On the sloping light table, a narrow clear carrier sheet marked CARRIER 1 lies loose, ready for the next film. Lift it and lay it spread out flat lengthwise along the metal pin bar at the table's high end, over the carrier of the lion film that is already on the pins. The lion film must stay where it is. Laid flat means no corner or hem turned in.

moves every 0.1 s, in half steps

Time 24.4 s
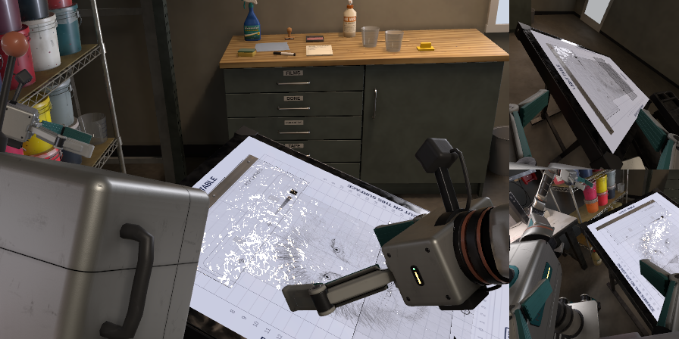C527 R517594375443554562574500568144e587631305 L408612506585549518533477408144e322638441

hold
R498494499e499490490 L498494499e497488493
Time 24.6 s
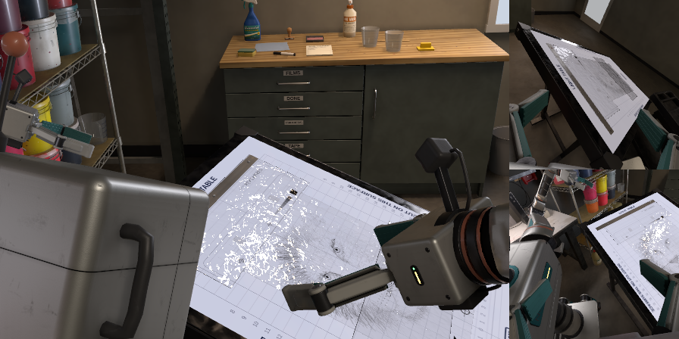C527 R517594375443554562574500568144e587631305 L408612506585549518533477408144e322638441

R497482498e497472475 L497482498e489462479
R496464495501500498500e494448461 L497464498501500498500e483434470
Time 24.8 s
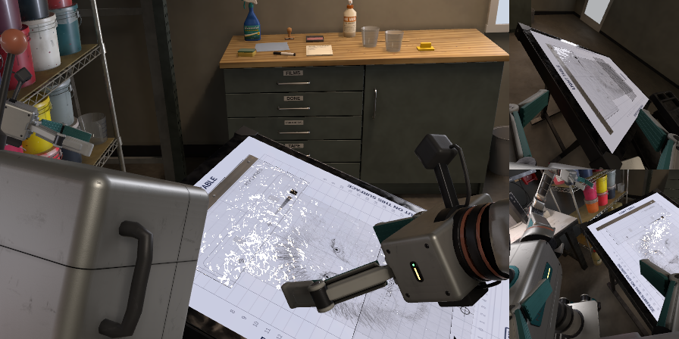C527 R516593375443554562574500568144e587629304 L407611506585549518533477408144e321636440

R496446495e490430456 L498446496e483414468
R499436497e488424462 L498436499e485408474
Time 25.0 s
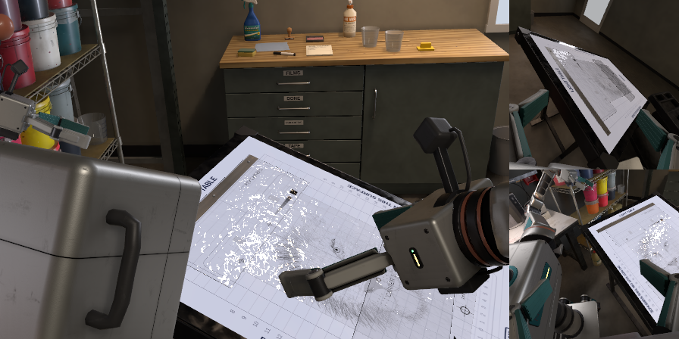C527 R516588374443554562574499568144e586624300 L407606506585549518532477408144e320629438

R502438501e490428468 L500438500e488410481
R503440502e491432473 L502442504e491414485
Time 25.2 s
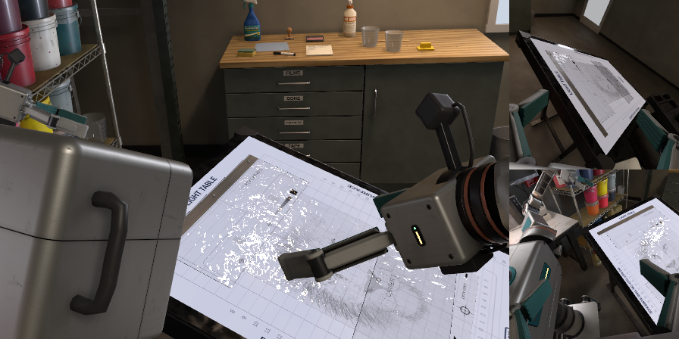C527 R516583375443554562573499568144e585617298 L407600506585549518532477408144e319621436

R503444502e493436477 L503444502e492418486
R503446502e494438480 L502444501e494420487
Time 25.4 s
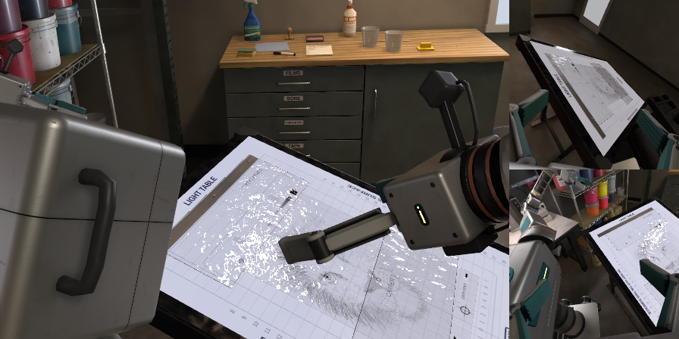C527 R516578375443554562574499568144e584612296 L407595506585549518532477408144e318614435

R502448504499500502500e496442483 L502448501e496426488
R502452504e498444485 L502452501499500502500e496430488
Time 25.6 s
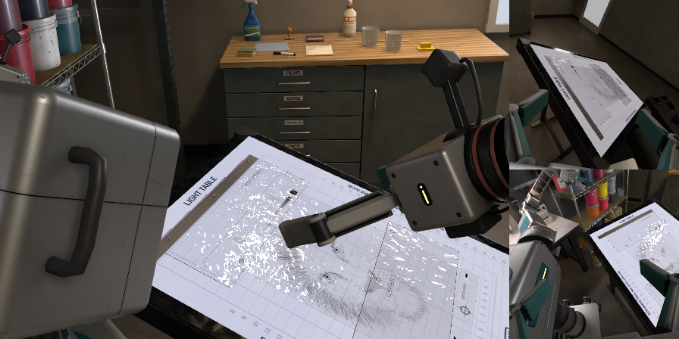C527 R516574375443554562574500568144e584607294 L407591506585549518532477408144e318608434

R503452502e498444485 L501454503e497428486
R502458501e501450484 L502458501e496430483
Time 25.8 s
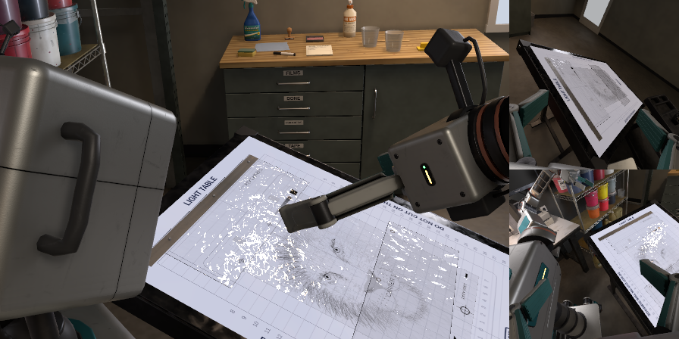C527 R517570375443554562573500568144e584602293 L407587506585549518532477408144e318602433

R500472500e501462484 L500470500e496442481
R500486500 Le497462486
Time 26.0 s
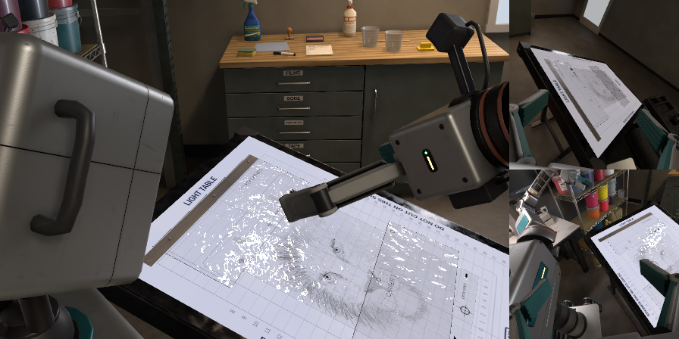C527 R517567375443554562573500568144e584598292 L407585506585550518532477408144e317596431

hold
hold
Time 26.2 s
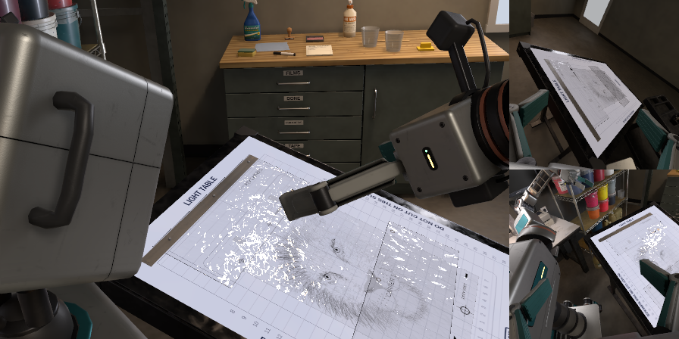C527 R517567375443554562574500568144e584597291 L408585506585550518532477408144e317594430

hold
hold
L514510500500500500494
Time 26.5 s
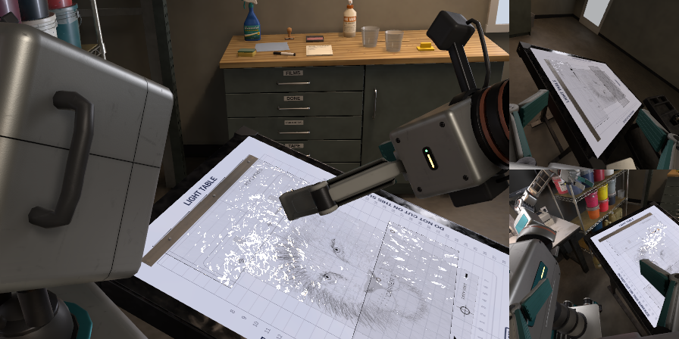C527 R517567375443554562574500568144e584597291 L408585506585550518532477408144e317594430

L530526498502502501500
L555544495501504503500
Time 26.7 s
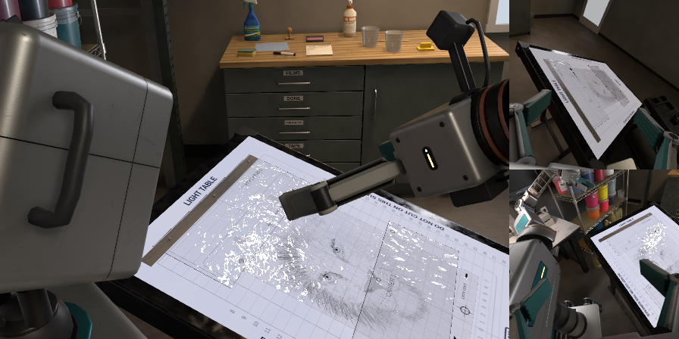C527 R517567375443554562574500568144e584597291 L410587506585550517532477408138e317595431

L573558494502506504500
L591570491502508504500
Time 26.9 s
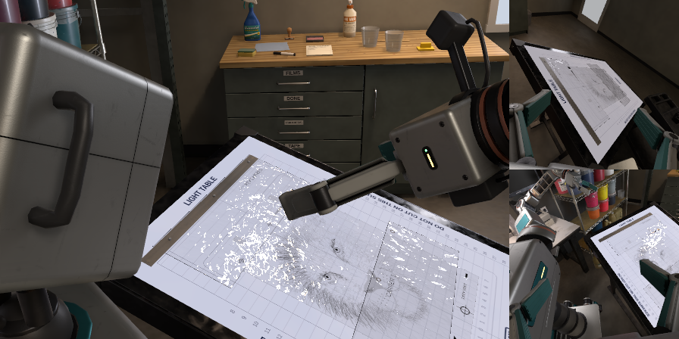C527 R517567375443554562574500568144e584597291 L417592506585551516531478407138e318595432

L605576488504508505500
L615576487505510508500
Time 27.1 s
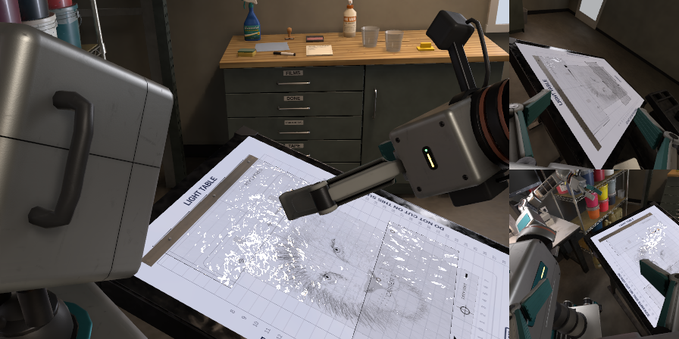C527 R517567375443554562574500568144e584597291 L425598505584552514529480406138e319596435

L621574484505512508500
L624570483504514509500
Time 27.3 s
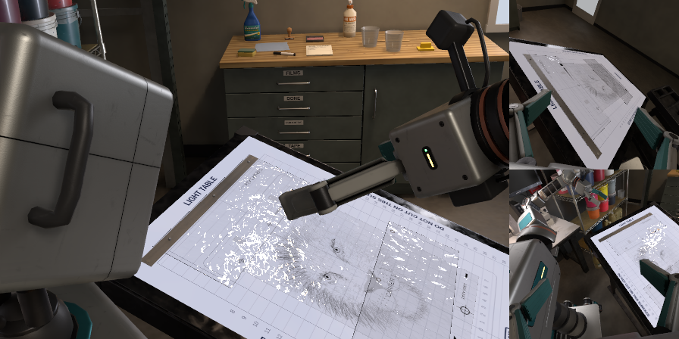C527 R517567375443554562574500568144e584597291 L435604504583554512526482405138e321597440

L625566482504514509500
L628562481505514510500
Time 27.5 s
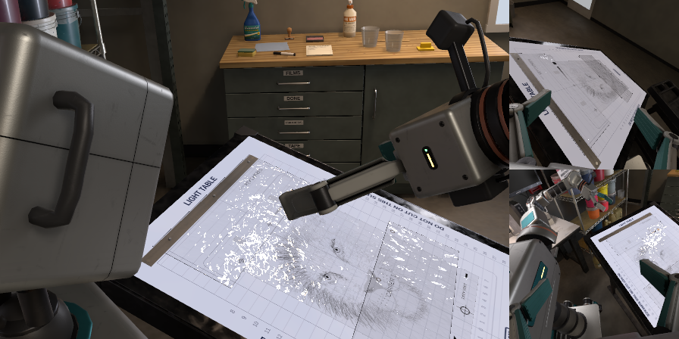C527 R517567375443554562574500568144e584597291 L446610502582557509522483404138e325597447

L628558481506516509500
L630554480508518510500
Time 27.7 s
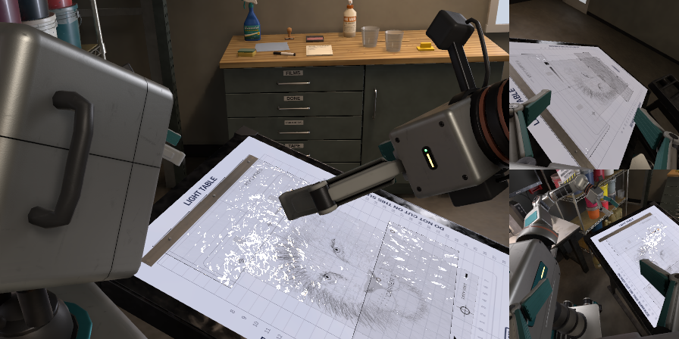C527 R517567375443554562574500568144e584597291 L457615501581559506518486403138e331599455

L632550482507518511500
L633546480507518511500
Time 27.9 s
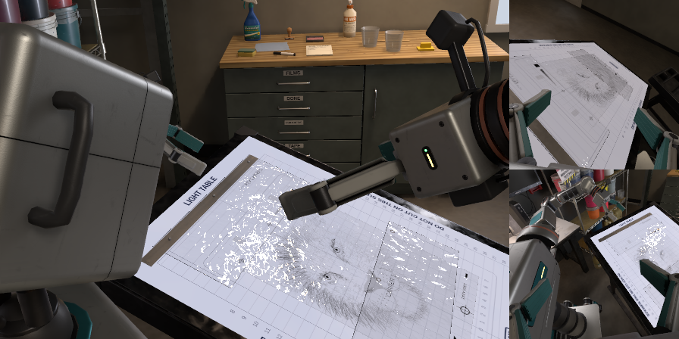C527 R517567375443554562574500568144e584597291 L467619499579562503513488402138e339604465

L635544481507518511500e648604607
L635542481507518511500e658588590
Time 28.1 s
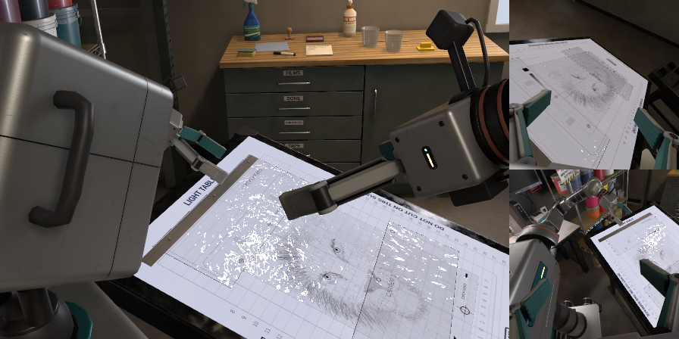C527 R517567375443554562574500568144e584597291 L478623498577564500508490401138e351614474

L635542481509518513500
L636542479508520514500
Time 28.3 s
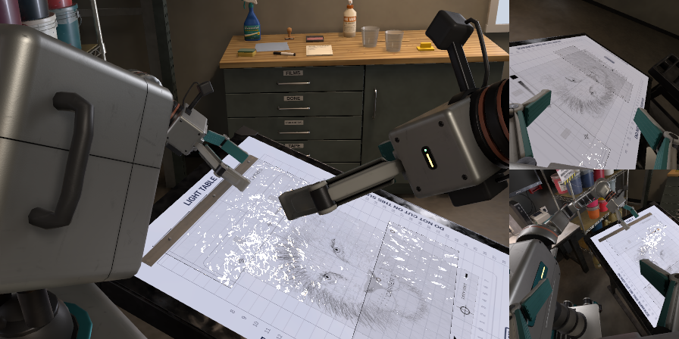C527 R517567375443554562574500568144e584597291 L490627496574567497502492400138e364620481

L636544479508520514500
L636544479509520515500
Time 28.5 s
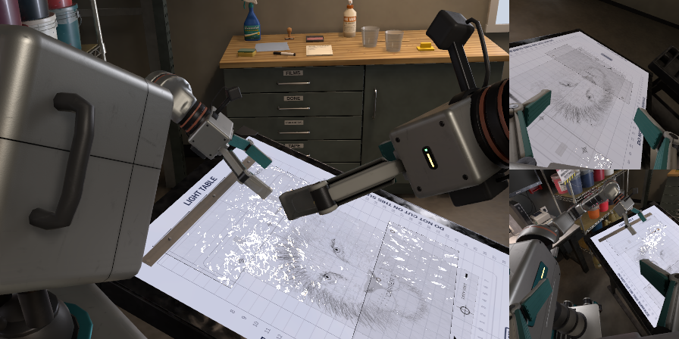C527 R517567375443554562574500568144e584597291 L501630495571570493497494400138e378623486

L633548480509520515500
L629552482510520514500
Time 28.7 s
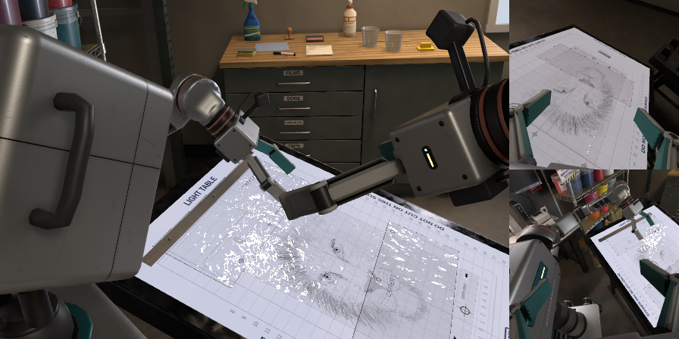C527 R517567375443554562574500568144e584597291 L512634493567574491491496401138e391624488

L628558484509520513500
L624564486509520513500
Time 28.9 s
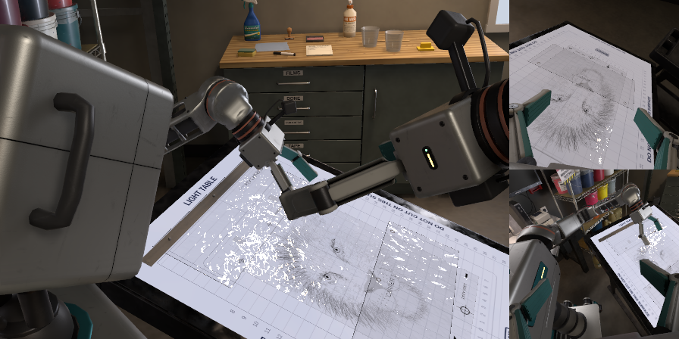C527 R517567375443554562574500568144e584597291 L523639492563576488485498401138e403624488

L622572490509520513500
L616580493507518511500
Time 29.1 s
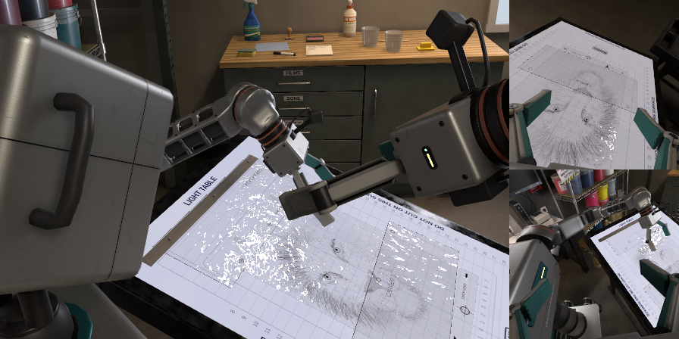C527 R517567375443554562574500568144e584597291 L533645491559579486479499402138e414624487

L609588495507516511500
L603598498506514509500
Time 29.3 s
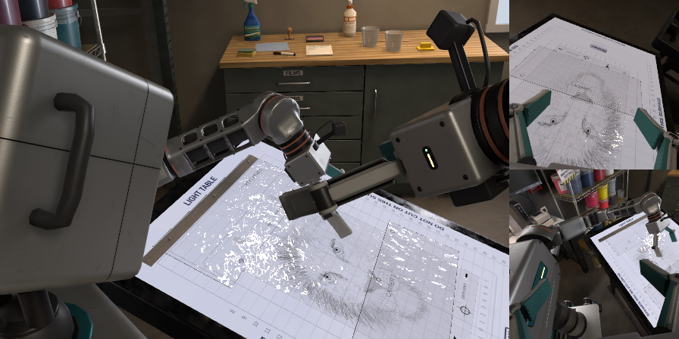C527 R517567375443554562574500568144e584597291 L542652490556582484474500404138e424624485

L596606501506514509500
L587614505507512507500
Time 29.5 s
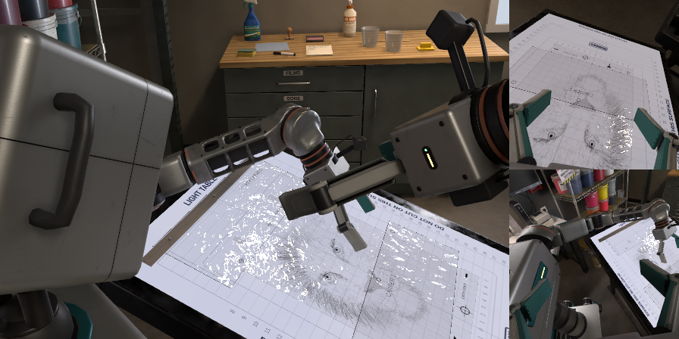C527 R517567375443554562574500568144e584597291 L550661490553583483469500405138e434625482

L577620509506510506500
L569626510504508505500
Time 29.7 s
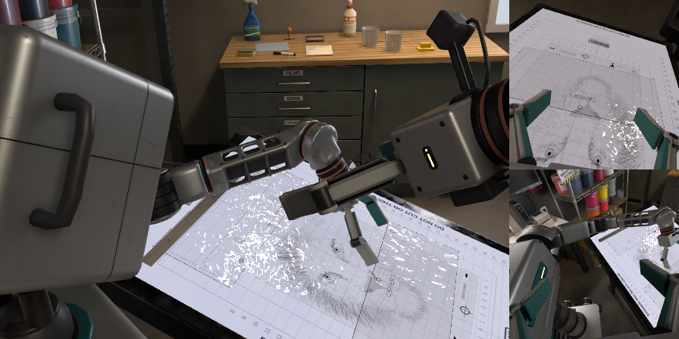C527 R517567375443554562574500568144e584597291 L557670490550585483466501406138e442627477

L561626512502506504500
L548616514503504502500
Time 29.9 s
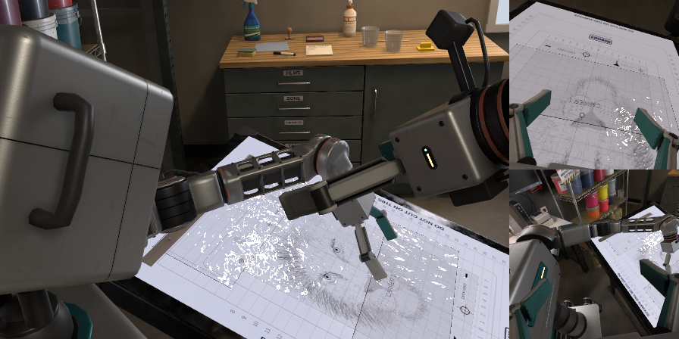C527 R517567375443554562574500568144e584597291 L562680491549585482464500407138e450629472

L536600513
L524576510503500499500
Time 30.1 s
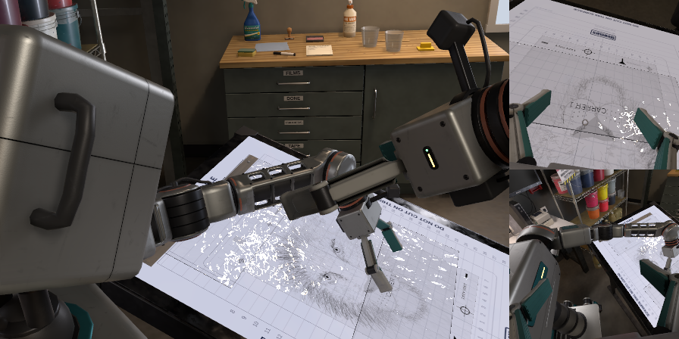C527 R517567375443554562574500568144e584597291 L565688492548586482463501407138e457631467

L515554510
hold
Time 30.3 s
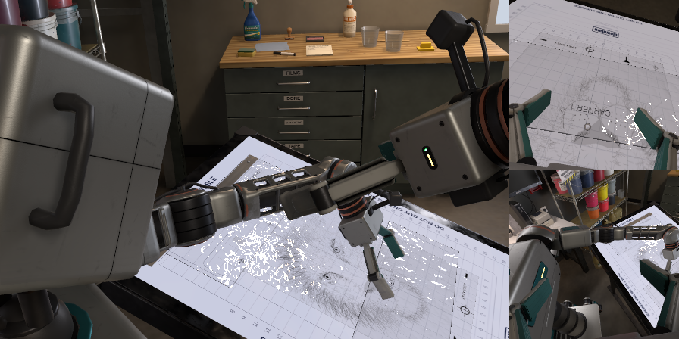C527 R517567375443554562574500568144e584597291 L566693492548586482463501407138e460632464

L504514505
hold
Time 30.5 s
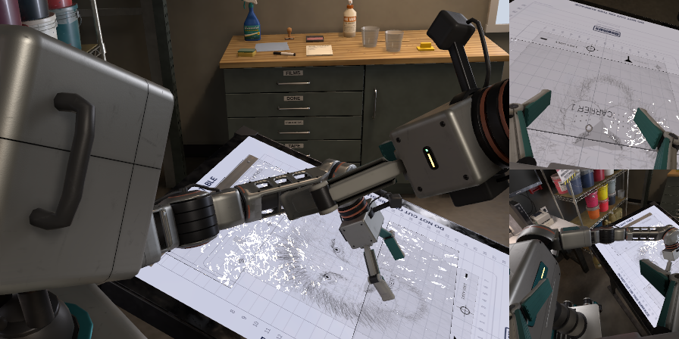C527 R517567375443554562574500568144e584597291 L566694493548586482463502407138e461632463

hold
L500502500
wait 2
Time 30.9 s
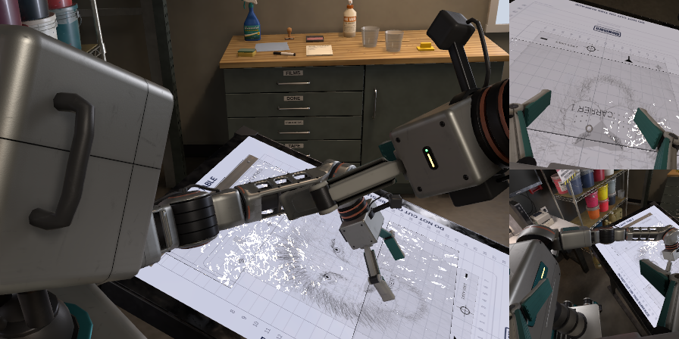C527 R517567375443554562574500568144e584597291 L566694493549586483463502407138e461632463

hold
L499504502
L497510501
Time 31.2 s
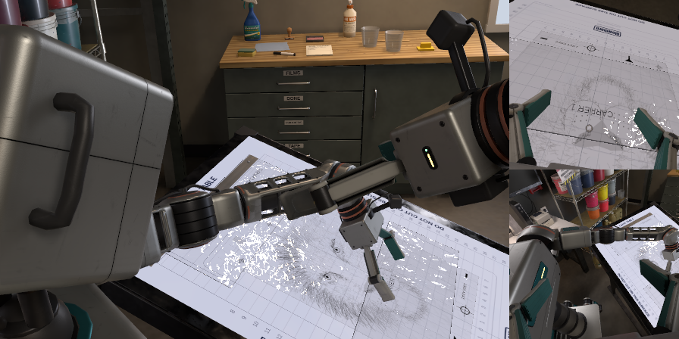C527 R517567375443554562574500568144e584597291 L566694493549586483464502407138e461632463

L497514501
L496514502502500501500
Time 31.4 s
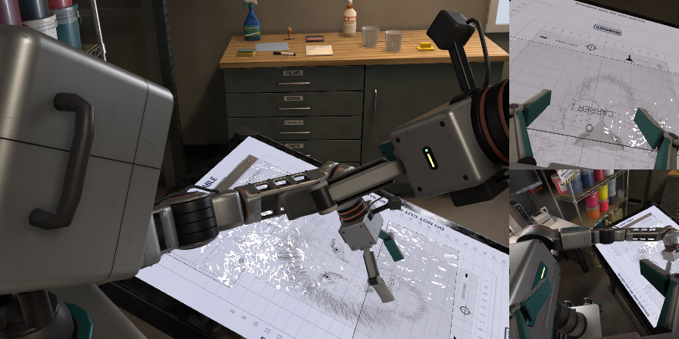C527 R517567375443554562574500568144e584597291 L566695493549586482463502407138e461633463

L496514502
L496514502
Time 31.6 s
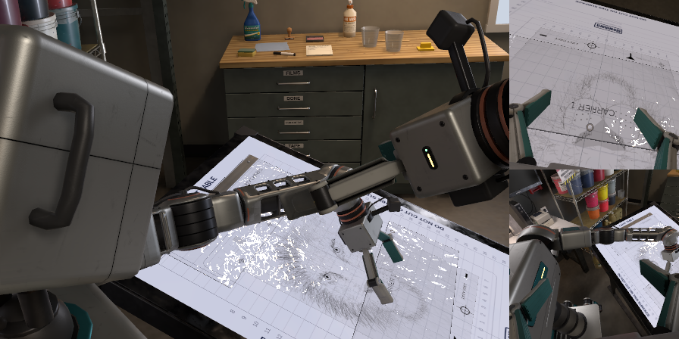C527 R517567375443554562574500568144e584597291 L566696493548586483463502407138e461633463

L496514502
L496514502
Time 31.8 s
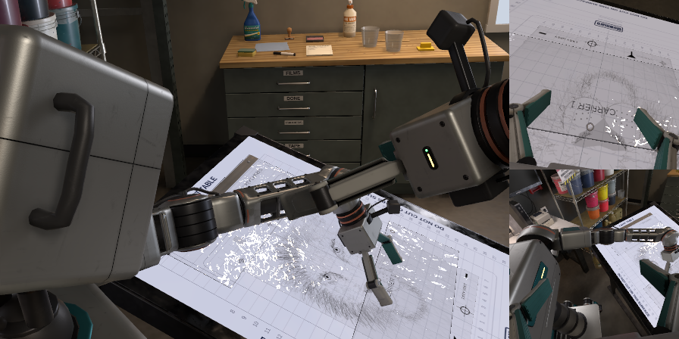C527 R517567375443554562574500568144e584597291 L565697493548586483463502407138e461634463

L496514502
L500500500
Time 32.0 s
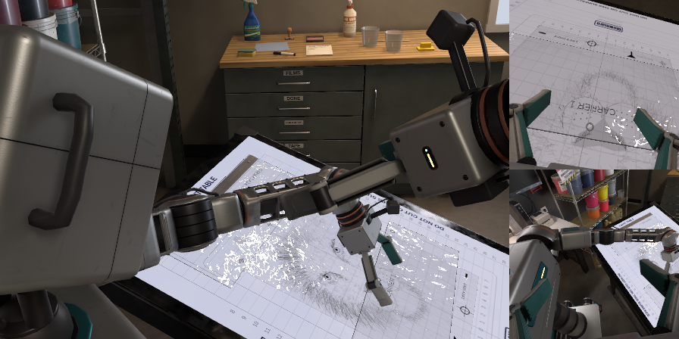C527 R517567375443554562574500568144e584597291 L565698493548586483464502407138e461634463

hold
hold
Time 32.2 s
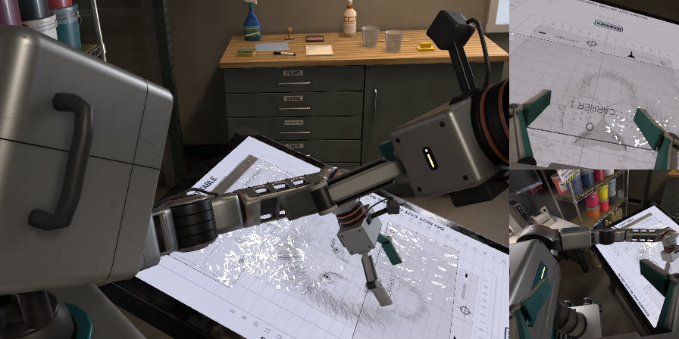C527 R517567375443554562574500568144e584597291 L565697493548586483464502407138e461634463

hold
hold
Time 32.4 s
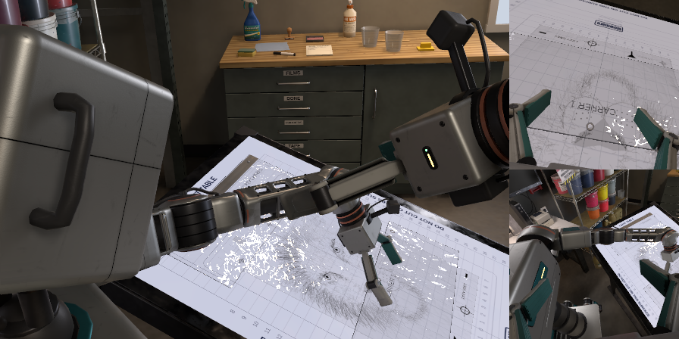C527 R517567375443554562574500568144e584597291 L565697493548586483464502407138e461634463

hold
L500500500500500500475
hold
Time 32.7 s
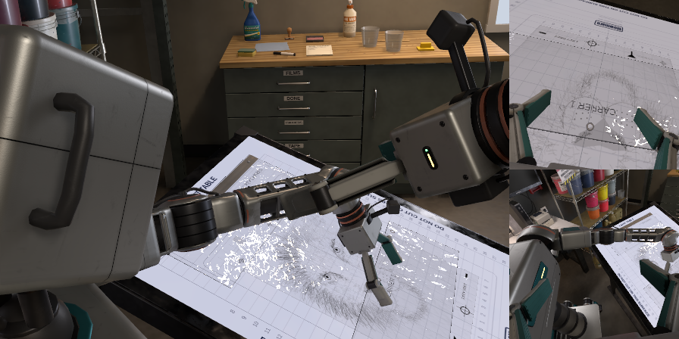C527 R517567375443554562574500568144e584597291 L565697493548586483464502407138e461634463

hold
hold
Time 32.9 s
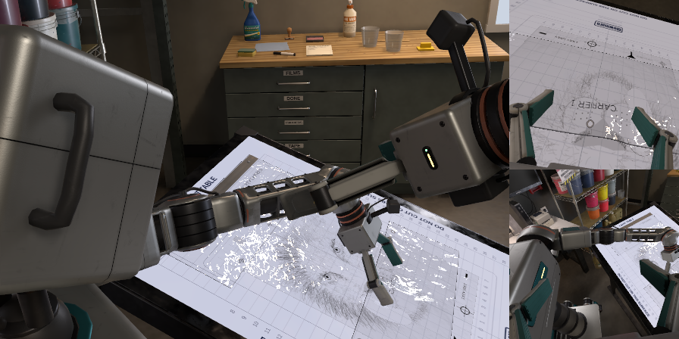C527 R517567375443554562574500568144e584597291 L565696493548586483464502407122e461633463

L499506502
L500506504
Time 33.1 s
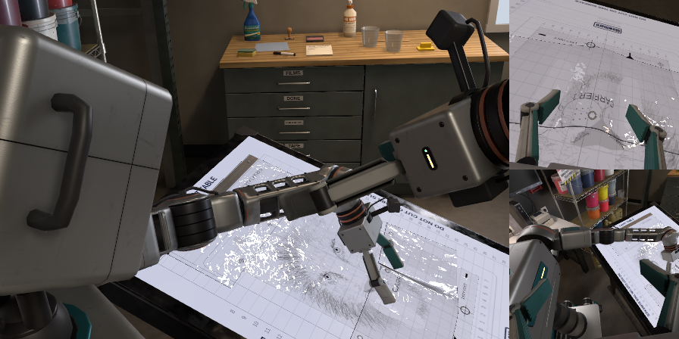C527 R517567375443554562574500568144e584597291 L565696493548586483464502407114e461633463

hold
hold
L501504503500500500490
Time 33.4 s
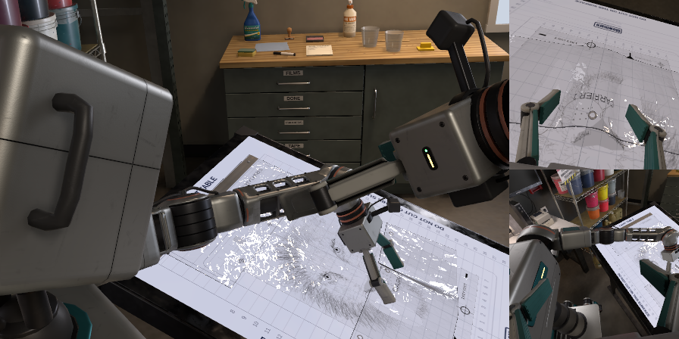C527 R517567375443554562574500568144e584597291 L566696493548586483464502407113e461633463

L501504503500500500490
L501502503500500500490
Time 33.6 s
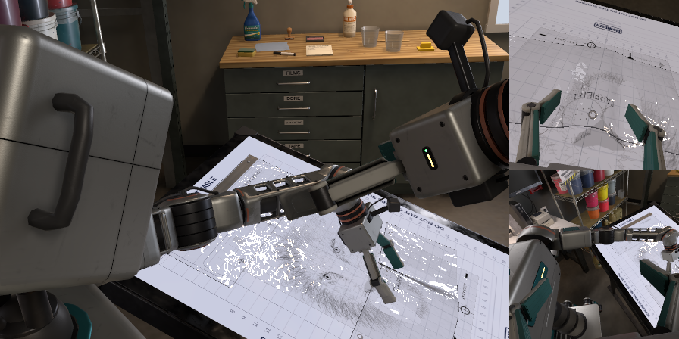C527 R517567375443554562574500568144e584597291 L566696493549586483464502407106e461633463

L499502502502500501490
L499504502501500503490
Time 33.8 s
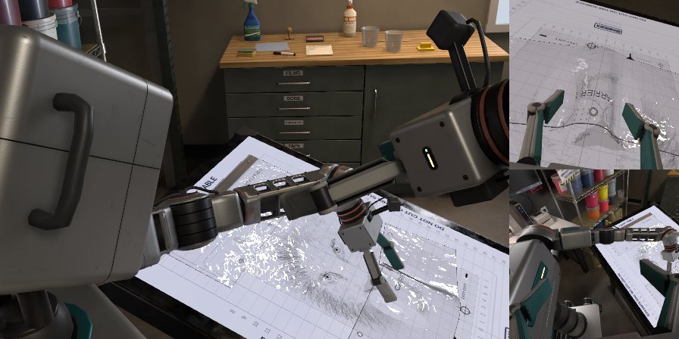C527 R517567375443554562574500568144e584597291 L566696493548586483464502407099e461633463

L499504502502500501490
L499504502500500500490
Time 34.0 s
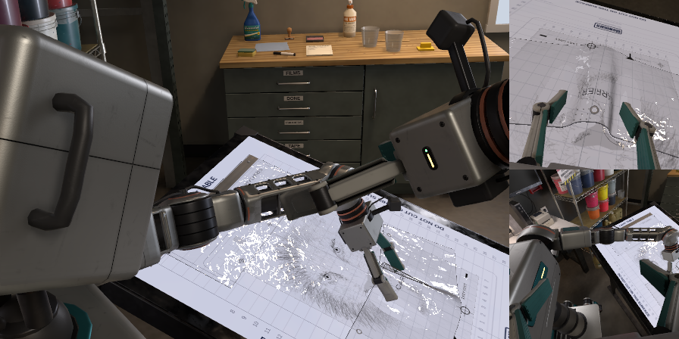C527 R517567375443554562574500568144e584597291 L566695493548586483464502407090e461633463

L500504500500500500490
L499504502500500500490
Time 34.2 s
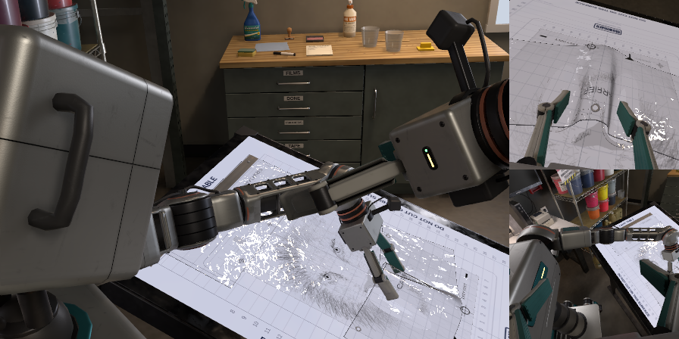C527 R517567375443554562574500568144e584597291 L566695493548586483464502407081e461633463

L499504502500500500490
L499504502501500503490
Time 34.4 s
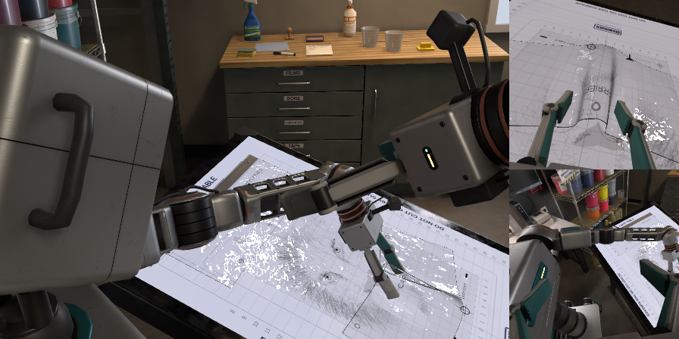C527 R517567375443554562574500568144e584597291 L566695493549586483463502407072e461633463

L500502500501500503490
L500504500501500503490
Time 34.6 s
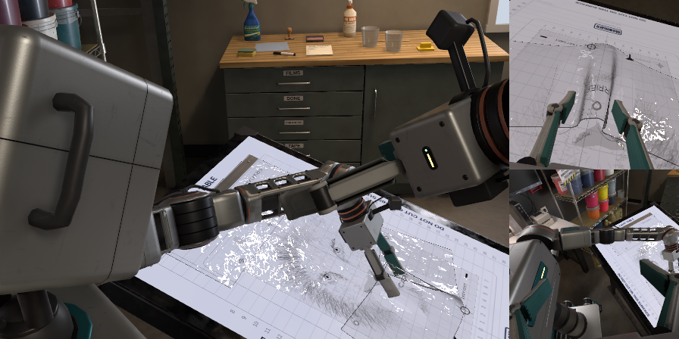C527 R517567375443554562574500568144e584597291 L566695493548586483463502407062e462632463

L500504500500500500490
L499502502500500500490
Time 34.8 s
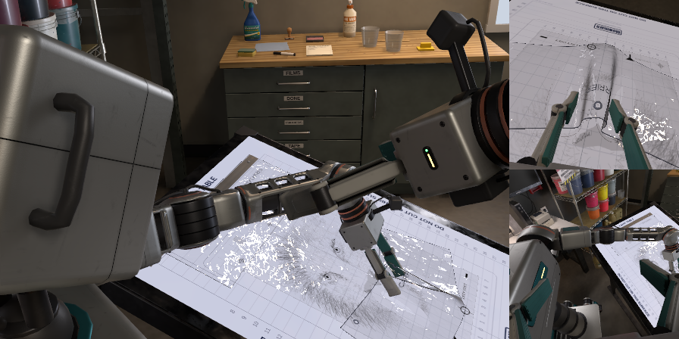C527 R517567375443554562574500568144e584597291 L566695493548586483463502407053e462632463

L498502499500500500490
hold
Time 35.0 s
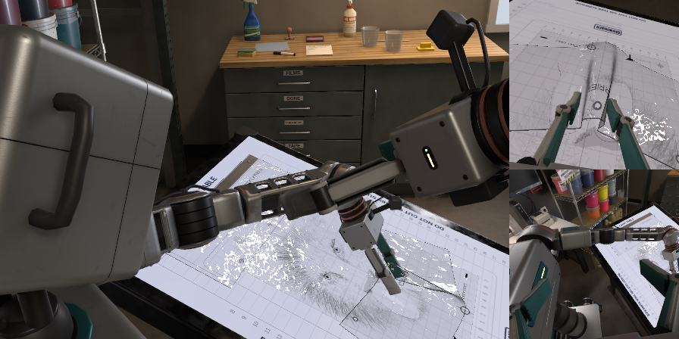C527 R517567375443554562574500568144e584597291 L566695493548586483463502407047e461632463

L498502499499500502497
hold
